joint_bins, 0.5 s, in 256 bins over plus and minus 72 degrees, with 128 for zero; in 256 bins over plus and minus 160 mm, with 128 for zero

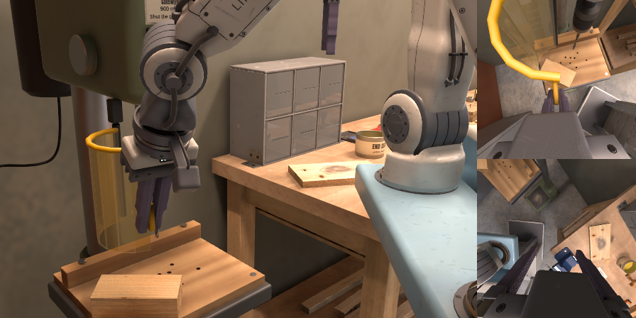R joints 65 -5 102 0 84 -65, 405 -455 370, 0 0 -100, 0 -100 0, 80. L joints -15 17 118 32 30 -66, 685 12 182, 24 -34 -91, -82 -57 0, 8. Torso joints 796. Camera 535 583 463, 5 -95 -32, -100 -6 1

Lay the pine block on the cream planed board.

104 119 152 129 113 152 255 129 126 128 127 130 128 140 128
